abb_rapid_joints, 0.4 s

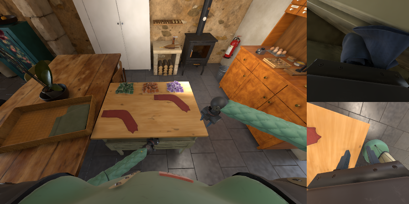R joints 19 69 -44 128 60 -84 110, 507 -375 934, 0 1 -100, -86 -51 0, 48. L joints 0 19 -52 84 -79 -19 -62, 564 -43 598, 82 -46 -34, 36 88 -32, 4. Torso joints 854. Base. Head 0 50. Camera 135 -5 1609, 64 0 -77, 0 -100 0
T_ROB_R: MoveAbsJ [18.8,69.2,-43.8,128.5,60.1,-84.5,110.2], vmax, fine, tool0;
T_ROB_R: g_MoveTo 48.5;
T_ROB_L: MoveAbsJ [-0.4,19.3,-52.1,84.2,-78.6,-18.6,-62.3], vmax, fine, tool0;
T_ROB_L: g_MoveTo 4.1;
Set_torso [854.2];
Set_base [0.0,0.0,0.0];
Set_head [-0.1,49.9];

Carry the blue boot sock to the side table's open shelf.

T_ROB_L: MoveAbsJ [-0.1,19.7,-51.8,84.0,-78.8,-18.1,-61.5], vmax, fine, tool0;
T_ROB_L: g_MoveTo 0.5;
Set_base [-0.1,0.0,0.0];
